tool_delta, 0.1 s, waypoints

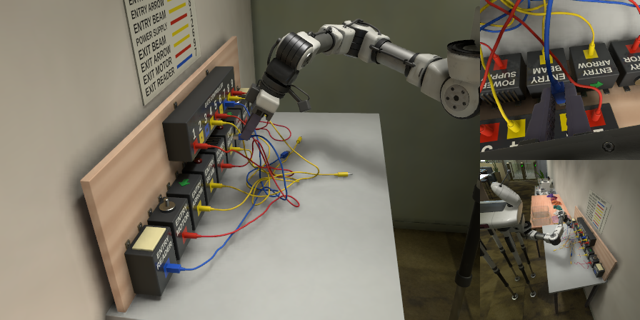R -18 433 959, -53 85 3, -7 -1 -100, 13. Base. Camera 643, -4 47 88, 100 8 0

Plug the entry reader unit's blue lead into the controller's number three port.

R462466520508500512487 B500500500
